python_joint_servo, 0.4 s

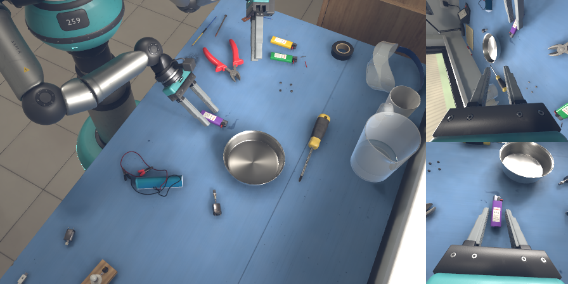R joints 64 -12 -108 104 -164 77 84, 267 266 17, 51 51 -69, 71 -71 0, 38. L joints -28 21 80 131 91 -97 61, 216 405 151, 78 -24 -58, -59 4 -81, 30. Torso joints 147. Camera 844 114 885, -49 14 -86, 28 96 -1
right.servo_j([1.110, -0.208, -1.881, 1.814, -2.866, 1.341, 1.458])
right.gripper.move(0.038)
left.servo_j([-0.481, 0.365, 1.399, 2.282, 1.596, -1.695, 1.058])
left.gripper.move(0.030)
torso.move(0.147)

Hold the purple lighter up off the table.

right.servo_j([1.112, -0.206, -1.878, 1.815, -2.858, 1.340, 1.453])
right.gripper.move(0.000)
